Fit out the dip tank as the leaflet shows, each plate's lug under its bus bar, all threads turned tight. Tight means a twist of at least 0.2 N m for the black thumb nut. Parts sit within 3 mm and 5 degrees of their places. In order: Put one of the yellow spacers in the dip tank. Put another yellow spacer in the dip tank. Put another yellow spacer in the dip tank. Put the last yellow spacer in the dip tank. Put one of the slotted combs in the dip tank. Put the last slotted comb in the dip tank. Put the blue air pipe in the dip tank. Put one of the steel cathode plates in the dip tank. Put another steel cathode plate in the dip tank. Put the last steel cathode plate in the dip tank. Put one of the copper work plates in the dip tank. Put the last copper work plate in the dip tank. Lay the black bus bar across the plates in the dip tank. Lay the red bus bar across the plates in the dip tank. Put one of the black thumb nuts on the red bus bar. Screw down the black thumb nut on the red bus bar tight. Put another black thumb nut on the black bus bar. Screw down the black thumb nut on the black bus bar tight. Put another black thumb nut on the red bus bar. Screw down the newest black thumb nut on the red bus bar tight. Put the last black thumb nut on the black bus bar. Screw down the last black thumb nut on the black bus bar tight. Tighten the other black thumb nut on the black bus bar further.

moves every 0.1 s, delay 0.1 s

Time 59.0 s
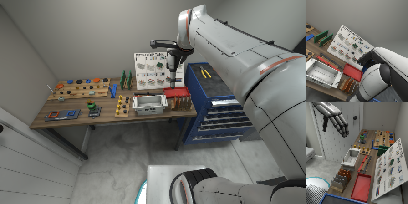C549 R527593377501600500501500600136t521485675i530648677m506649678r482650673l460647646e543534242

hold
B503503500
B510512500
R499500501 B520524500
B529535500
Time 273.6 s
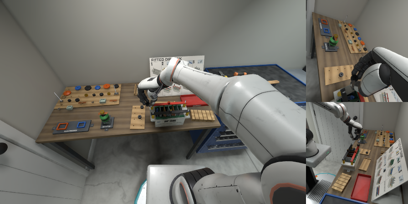C549 R496629361501600501421500561015t521548676i533586678m508583678r486560579l469559572e543533249

R507502494499467500500
R507503494498464500500
R508503494498464500500
R509503494498464500500
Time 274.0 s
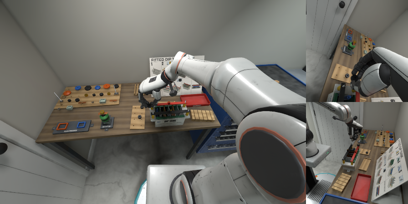C549 R499630359500600502401500516015t521548676i533586678m508583678r486560579l469559572e541532261

R508502494498464499500
R507502494498465499500
R507502494498469499500
R506503495498477499500
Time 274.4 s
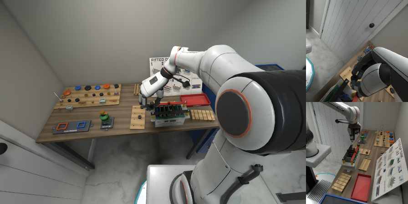C549 R501630357500600502405501470015t521548676i533586678m508583678r486560579l469559572e539533275

R504503497498486499500
R502502498498494499500
hold
R501500499499500499500
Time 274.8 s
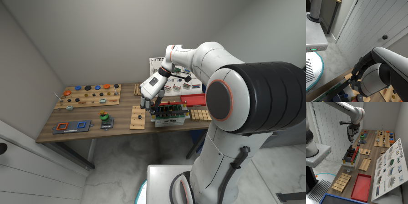C549 R503632355500600501418500443015t521548676i533586678m508583678r486560579l469559572e538535281

hold
R501500499
R501505500499500501500
R500509500498500501500
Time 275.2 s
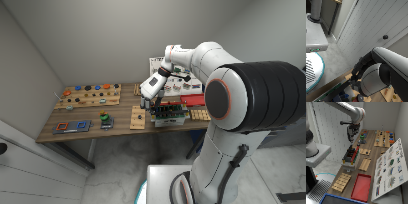C549 R503632355500600500418500442015t521548676i533586678m508583678r486560579l469559572e538535281

R500509500498500501500
R500506500t501522493i498487496r499501500
R501505499
R501504499
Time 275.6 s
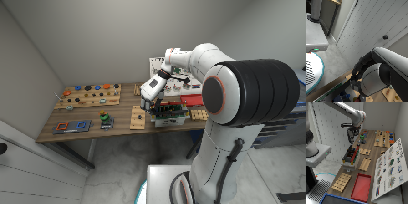C549 R503636355499600498418498442015t521548676i533586678m508583678r486560579l469559572e538536285

R501504499
R501506499
R501508499
R501508499
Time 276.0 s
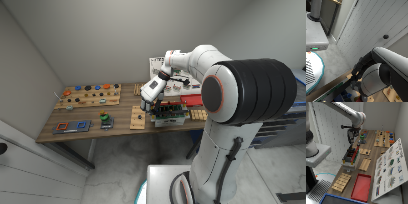C549 R503638355499600498418498442015t520548676i533585678m508583678r485561580l469559572e538536285

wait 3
Rt502518495i498491497m500491496
Rt501506499i499497499m500497499
Rt500499500i500501500m500501500
R501502500t500499500m500501500
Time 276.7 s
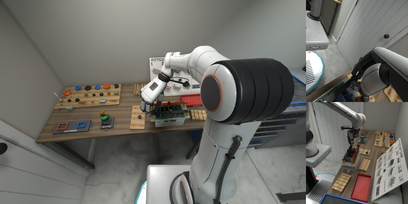C549 R503640355499600498418498442016t520547677i533585678m508584678r485561580l469559572e538536286

Rt500499500i500502500m500502500
Rt500498500i500502500m500502500
Rt500495500i500506500m500507500r500499502l500499502
Rt501495500i500507500m500508500r501496505
